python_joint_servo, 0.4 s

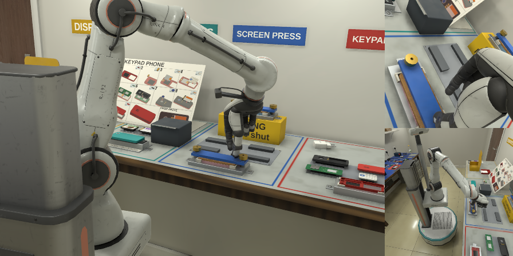R joints 53 6 111 21 73 -117, 448 -289 60, -1 0 -100, 91 42 -1, 23, tips 24 35 177, 21 98 178, 9 61 105, -14 58 94, -30 56 85. Torso joints 382. Base. Camera -683 -430 463, 93 23 -29, 25 -97 2
arm.servo_j([0.920, 0.100, 1.934, 0.367, 1.273, -2.049])
arm.gripper.move(0.023)
arm.move_thumb(0.024, 0.035, 0.177)
arm.move_index(0.021, 0.098, 0.178)
arm.move_middle(0.009, 0.061, 0.105)
arm.move_ring(-0.014, 0.058, 0.094)
arm.move_little(-0.030, 0.056, 0.085)
torso.move(0.382)
base.move(0.000, 0.000, 0.000)

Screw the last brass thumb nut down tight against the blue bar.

arm.servo_j([0.980, 0.191, 1.823, 0.338, 1.336, -2.106])
arm.gripper.move(0.021)
arm.move_thumb(0.021, 0.037, 0.176)
arm.move_index(0.021, 0.098, 0.177)
arm.move_middle(0.009, 0.062, 0.105)
